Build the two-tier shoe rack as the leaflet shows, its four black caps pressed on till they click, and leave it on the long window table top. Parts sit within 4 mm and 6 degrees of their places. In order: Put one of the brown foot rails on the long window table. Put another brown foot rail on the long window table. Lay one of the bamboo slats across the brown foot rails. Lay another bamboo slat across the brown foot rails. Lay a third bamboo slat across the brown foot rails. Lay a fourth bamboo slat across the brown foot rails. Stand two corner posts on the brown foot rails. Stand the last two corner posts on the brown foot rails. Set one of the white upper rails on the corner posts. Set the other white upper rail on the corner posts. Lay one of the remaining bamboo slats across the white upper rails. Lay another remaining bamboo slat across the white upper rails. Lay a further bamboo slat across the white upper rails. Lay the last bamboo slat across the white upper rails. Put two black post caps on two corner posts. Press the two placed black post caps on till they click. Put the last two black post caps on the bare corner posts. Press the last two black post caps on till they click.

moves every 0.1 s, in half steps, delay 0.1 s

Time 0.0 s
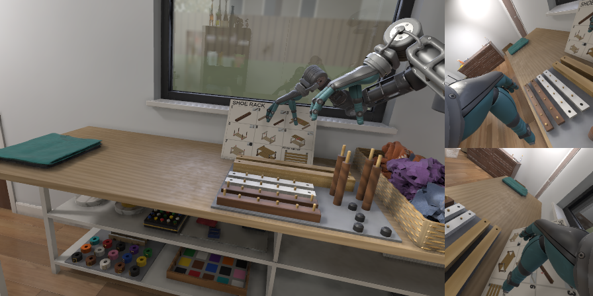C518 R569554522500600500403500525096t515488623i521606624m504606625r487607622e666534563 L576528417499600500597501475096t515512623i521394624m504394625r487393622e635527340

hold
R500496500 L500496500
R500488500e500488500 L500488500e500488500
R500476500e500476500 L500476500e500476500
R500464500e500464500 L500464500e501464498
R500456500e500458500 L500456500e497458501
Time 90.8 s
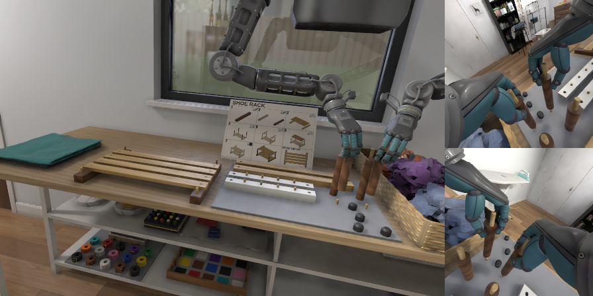C518 R604559439523597500505499400018t516529624i521563625m504563626r488557622e502503486 L625559434481598510552502586019t515471624i521437626m503437625r488443622e723463436

B500480500
B500471500
B500463500
B500455500
B500449499
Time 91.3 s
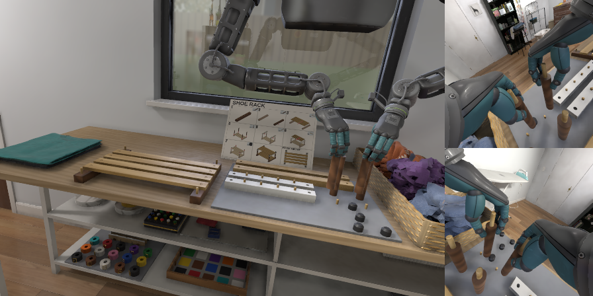C518 R593559441523597500505499400018t516529624i521563625m504563626r488557622e491503488 L614559436480598510552502586019t515471624i521437626m503437625r488443622e712463439

B500443499
B500437500
B500433500
B500429500
B500427499
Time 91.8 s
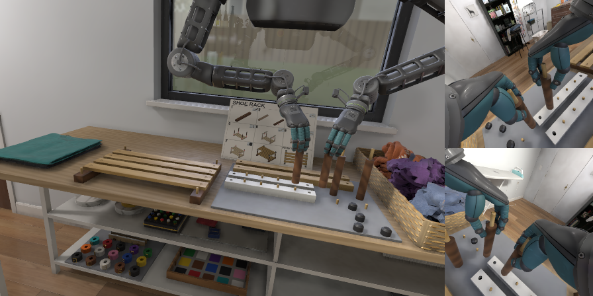C518 R564559449523597500505499400018t516529624i521563625m504563626r488557622e462503495 L585559444480598510552502585019t515471624i521437626m503437625r488443622e683463446

B500425499
B500425499
B500425500
B500426500
B500428500
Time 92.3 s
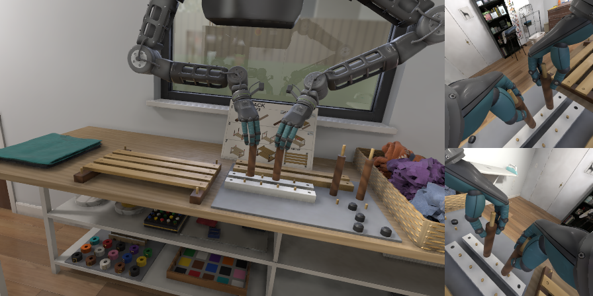C518 R523559458523597500505499400018t516529624i521563625m504563626r488557622e418503506 L544559453480598510552502585019t515471624i521437626m503437625r488443622e639464456

B500432500
B500437500
B500442499
B500448499
B500454500
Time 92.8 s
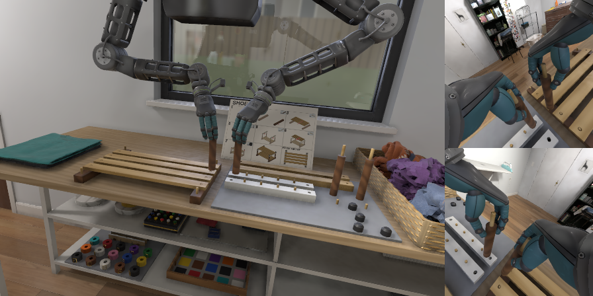C518 R493559466523597500505499400018t516529624i521563625m504563626r488557622e392503513 L515559461480598510552502585019t515471624i521437626m503437625r488443622e613464462

B501462500
Rt500514496m500492496 B501469500
B500478500
B499486500
hold
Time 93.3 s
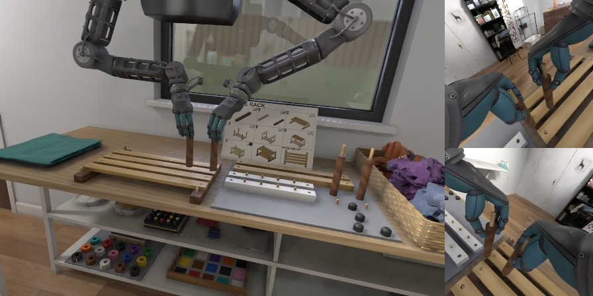C518 R475559470523597500505499400018t515529624i521563625m503562625r488557622e374503517 L496559465480598510552502585019t515471624i521437626m503437625r488443622e595464467

hold
hold
hold
hold
hold
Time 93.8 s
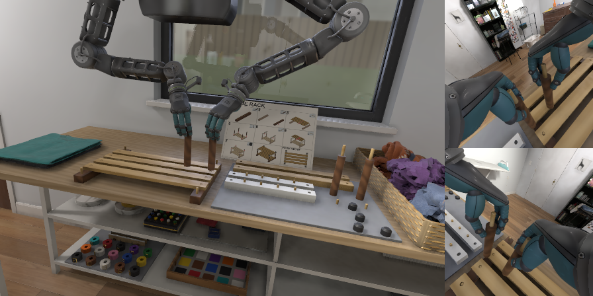C518 R474559470523597500505499400018t515529624i521563625m503562625r488557622e372503517 L495559465481598510552502585019t515471624i521437626m503437625r488443622e594464467

R496500500
R474500497 L498500492
R448498494 L494498483
R417498489 L489498474
R399498488e413452505 L489498471t502487497i499509497m501505498
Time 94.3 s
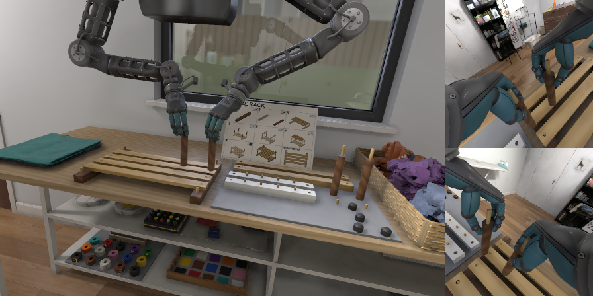C518 R469559470523597500505499400018t515529624i521563625m503562625r488557622e368501518 L495559464481598510552502585019t515471624i521437626m503437625r488443622e593464467

R389500487e408440506 L487500465
R386498487e413432509 L486498458
R386498487e417426514 L486498456
R386498487e424424513 L485498453
R387498486e432420515 L485498453497500501500
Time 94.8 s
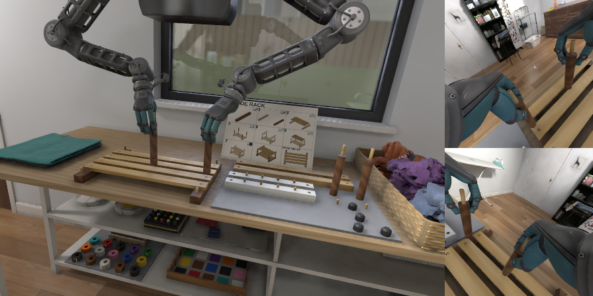C518 R442558467523597500505499400018t515529624i521563625m503562625r488557622e346486520 L492558454480598510552502585019t515471624i521437625m504437625r488443622e592464463

R387498486e440418517 L486498451
R386500487e447418517 L485498453
R386500487501500503500e455420516 L484498455
R386498487e464422516 L486498458
R387498486e469424515 L489498462
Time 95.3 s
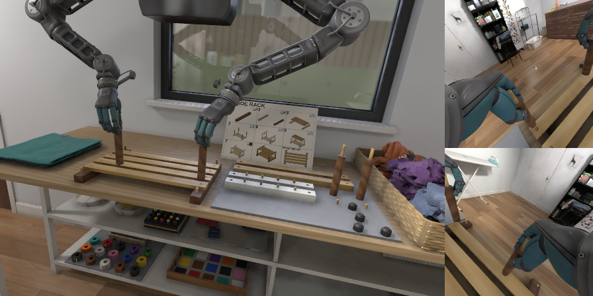C518 R412558463523597500505499400018t515529624i521563625m503562625r488557622e331465524 L488558442480598509552503585019t515471624i521438625m504437625r488443622e589466459

R392500489t499513496 L491502470
R401500489 L492506477
R427506492 L496508486
R453512495 L498506492
R480510498 L502506496
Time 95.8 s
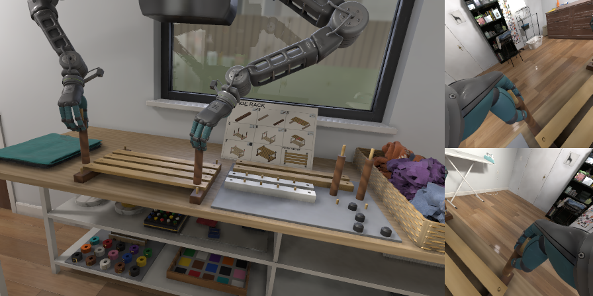C518 R387558460522598500505499400018t515529624i521562625m503562625r488557622e325449528 L485559435480598509552503585019t515471624i521438625m504437625r488443622e587467456

hold
R500500500
hold
hold
hold
hold
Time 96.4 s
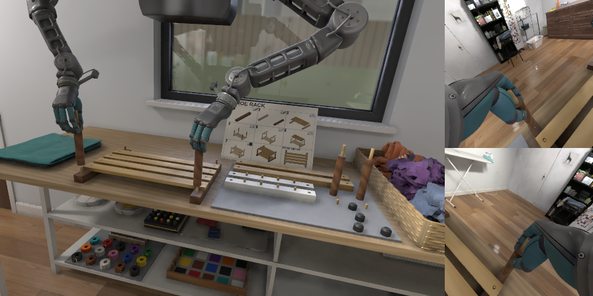C518 R384560460522598500505499400018t515529624i521562625m503562625r488557622e325449528 L486559435480598509552503585019t515471624i521438625m504437625r488443622e587468456

R501500498
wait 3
R500500500
R500504500 L500504500
R501506498 L500506500
R503508499 L502506501
R501508498 L502506501
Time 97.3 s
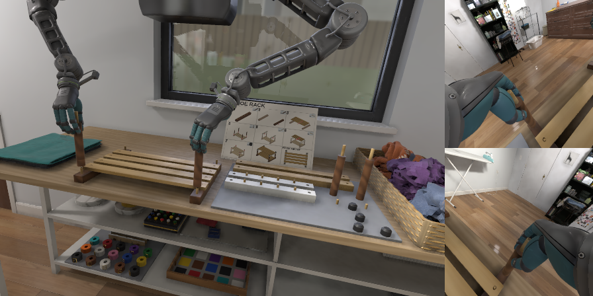C518 R384561459522598500505499400018t515529624i521562625m503562625r488557622e325450528 L486560435480598509552503585019t515471624i521438625m504437625r488443622e587468456

R500510500 L500510500
R500510500 L498510499
R500510500 L500510500
R500510500 L502510501
R500512500 L500512500
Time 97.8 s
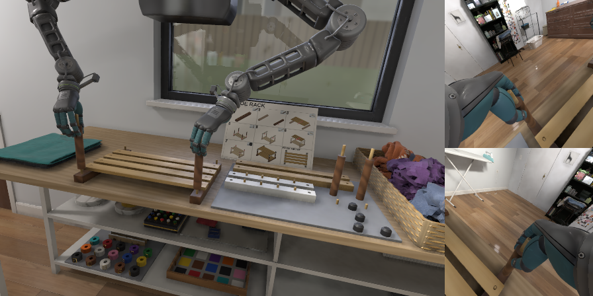C518 R385563459522598500505499400018t515529624i521562625m503562625r488557622e326452527 L486563435480598509552503585019t515471624i521438625m504437625r488443622e586469457

R500512500 L500512500
R500510500t501514497 L500512500
R500510500 L500510500
R500510500 L500510500
R500510500 L500510500
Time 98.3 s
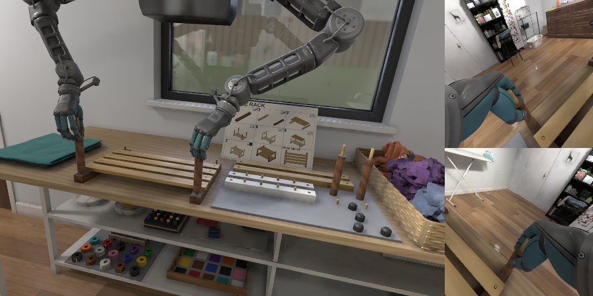C518 R384566459522598500505499400018t515529625i521562625m503562625r488557622e326454527 L486566435480598509552503585019t515471624i521438625m504437625r488443622e585471457

R500510500 L500510500
R500510500 L500508500
L500504500
hold
hold
hold
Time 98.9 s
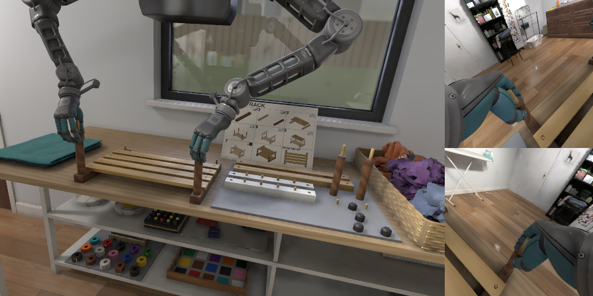C518 R385568459522598500505499400018t515529625i521562625m503562625r488557622e327456527 L486567435480598509552503585019t515471624i521438625m504438625r488443622e585472457

Rt500507498i499497499m501497499 Lt500493499i500504499m500502500
Rt499500500i500499500m500499500 Lt499500500i500501500m500501500
Rt500498500i500502500m500502500r500502500 Lt500502500i500498500m500498500r500498500
Rt500496500i500504500m500504500r500505500 Lt500504500i500496500m500496500r500495500
Rt500491500i500511500m500511500r500516500 Lt500509500i500488500m500489500r500484500
R500500500t500491499i500510500m500511500 Lm500490500
Rt500495499m500507500r500511500 Lt500505500i500494500r500489500
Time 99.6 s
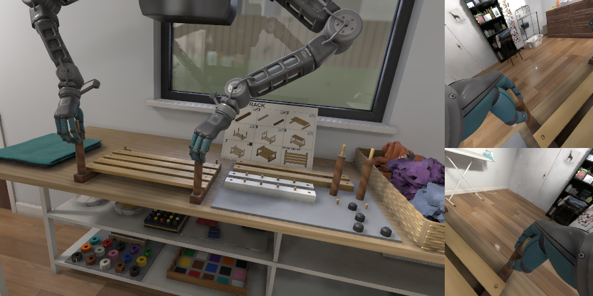C518 R385568459522598500505499400034t515521625i521570625m503570625r488568622e327456527 L486568435480598509552503585034t515479625i521429626m504430626r488432622e585472457

Lt500501500
Rt500501500
hold
R500486500 L500494500
R500462500 L500480500
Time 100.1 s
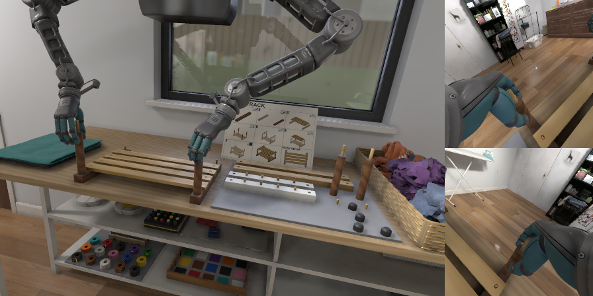C518 R385568459522598500505499400040t515519624i521574625m503575625r488575622e327456527 L486568435480598509552503585041t515481625i521425626m504425625r488425622e585472457

R506436501m501500500 L500464500
R519414503 L500450500
R543420512 L500438500
R573448522 L500430500e519460490
R598478529 L505436512e519462494
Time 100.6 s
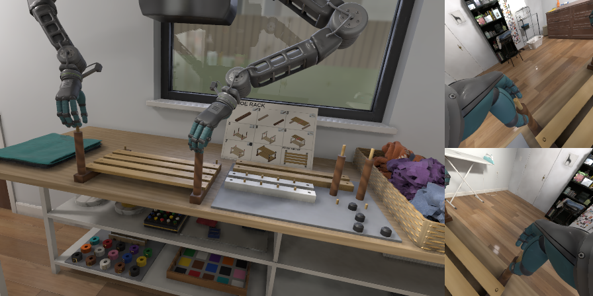C518 R388552460522598500505499400040t515519624i521574625m504575625r488575622e324446529 L486558435480598509552503585041t515481625i521425626m504425625r488425622e588467457

R609496530 L511448529
R610506533e525578484 L515468552
R608508532 L519488565
R608508532498500499500 L520504571
R609508535 L522512572
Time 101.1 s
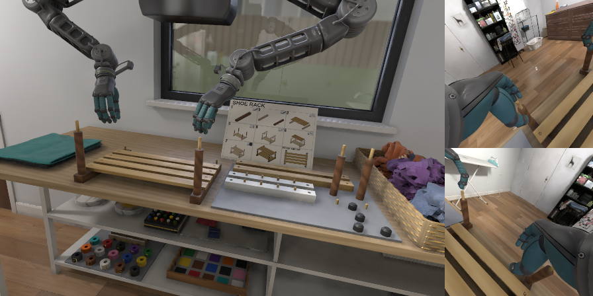C518 R415550468522598500505499400040t515519624i521574625m504575625r488575622e329461527 L488546444480598509552503585041t515481625i521425626m504425625r488425622e593460459

R610508533 L521514569
R608508532e563586494 L521514569503500499500
R608508532 L520516571
R608506532 L520516571
R608506532 L520514571
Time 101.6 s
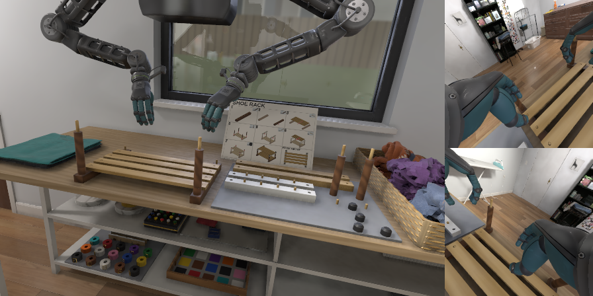C518 R442552477522597499505498400040t515519624i521574625m504575625r488575622e344483526 L494550462481598509552502585041t515481625i521425626m504425625r488425622e595459465

R607508534e588566503 L521514569500498500500
R604508530e589558501 L518512562
R600508530e588550503 L516512554
R584506526 L512508541
R563504519500498500500 L510506528
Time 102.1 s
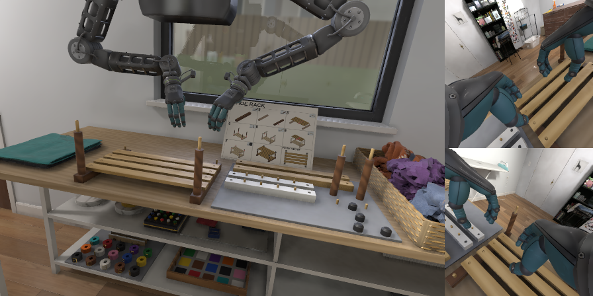C518 R472554486522597499505498400040t515519624i521574625m504575625r488575622e371502527 L499553480480598509551502586041t515481625i521425626m504425625r488425622e596461472

R535502510 L505504516
R516500504 L502502508
Le498500492
hold
hold
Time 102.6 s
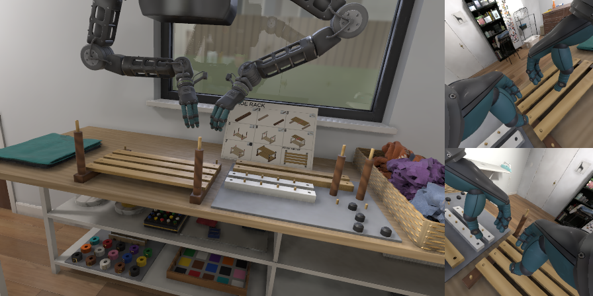C518 R479555488522598500506498400040t515519624i521574625m504575625r488575622e376503528 L500554483480598509551502586041t515481625i521425626m504425625r488425622e596461472

hold
hold
B500501500
B500504500
R500500500 B500511500
B500520500
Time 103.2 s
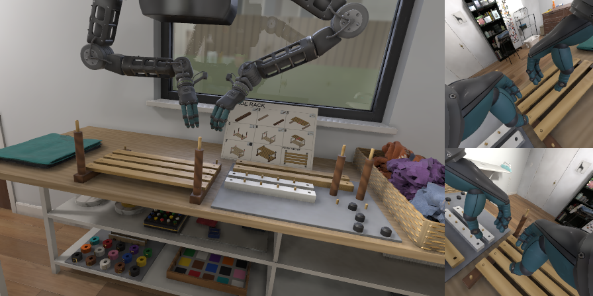C518 R479555488522598500506498400040t515519624i521574625m504575625r488575622e376503528 L500554483480598509551502586041t515481625i521425626m504425625r488425622e596461471

L503500499 B500529500
B500537500
B500545500
B500551500
B500557500
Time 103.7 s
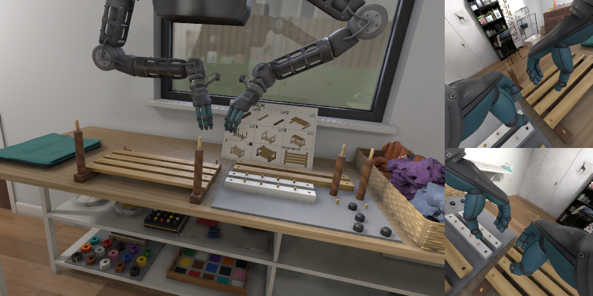C518 R494555484522597500506498400040t515519624i521574625m504575625r488575622e391503524 L515554479480598509551502586041t515481625i521425626m504425625r488425622e611461468

B500562500
B500567500
B499571499
B499573499
B500575500
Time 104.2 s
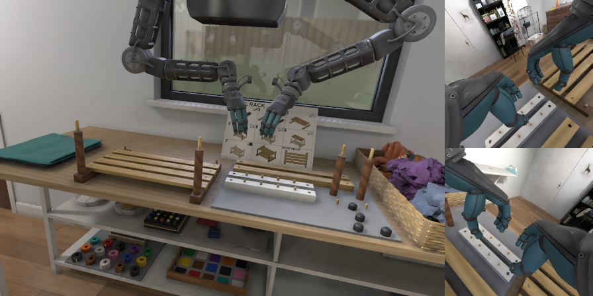C518 R525555476522597500506498400040t515519624i521574625m504575625r488575622e422503517 L547554471480598509551502586041t515481625i521425626m504425625r488425622e642461460

B500576500
B500575500
B500574500
B499571500
B499568500
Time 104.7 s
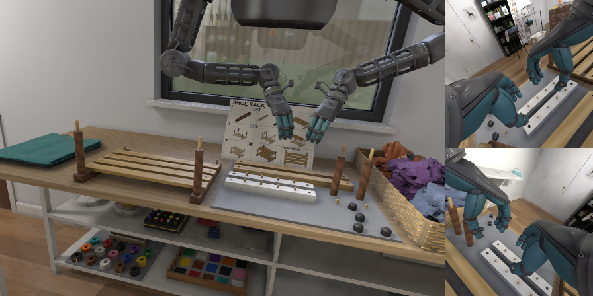C518 R563555467522597500506498400040t515519624i521574625m504575625r488575622e460503507 L584554462480598509551502586041t515481625i521425626m504425625r488425622e680461451

B500564500
B500559500
B500553500
B500546500
B500539499
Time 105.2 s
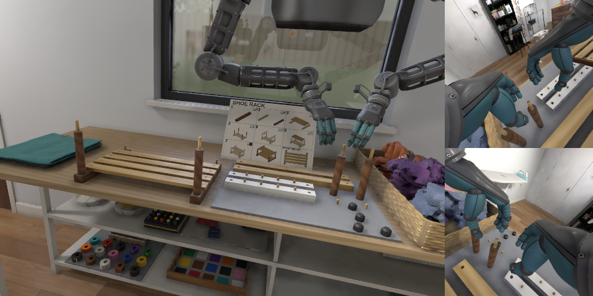C518 R594555460522597500506499400040t515519624i521574625m504575625r488575622e491503500 L616554455480598510552502586041t515481625i521425626m504425625r488425622e711461443

B499531499
B500523500
B500514500
hold
hold
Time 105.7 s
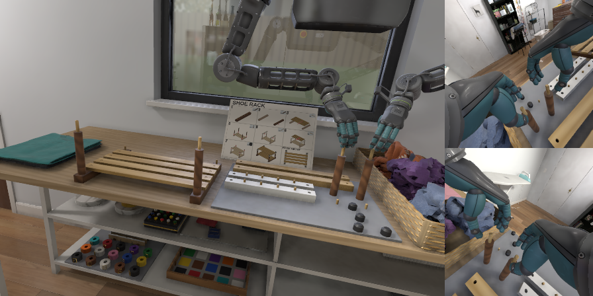C518 R609555456522597500505498400040t515519624i521574625m504575625r488575622e505503497 L630554451480598509552502586041t515481625i521425626m504425625r488425622e725461439

hold
hold
hold
hold
R498524499 L498524499
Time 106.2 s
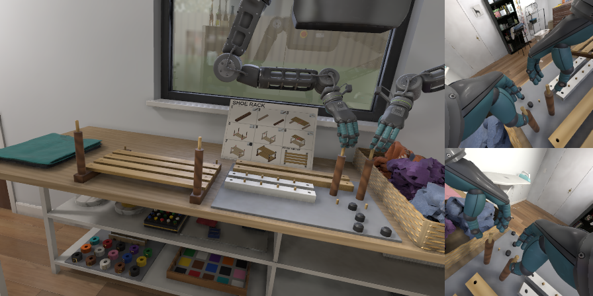C518 R608555456522597500505498400040t515519624i521574625m504575625r488575622e505503497 L630554451480598509552502586041t515481625i521425626m504425625r488425622e725461439

R498550499 L498550499
R496568498 L496568500
R498568499 L498568499
R498560499e506504489 L498560499
R500544500 L498546499
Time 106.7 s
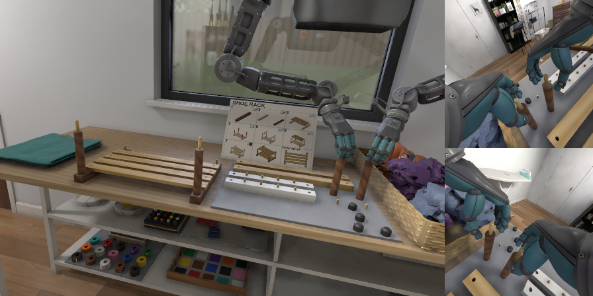C518 R608567456522598500505499400040t515519624i521574625m504575625r488575622e507503497 L629566451480598510552502586041t515481625i521425626m504425625r488425622e722468441

R500524500 L501526498
hold
hold
hold
hold
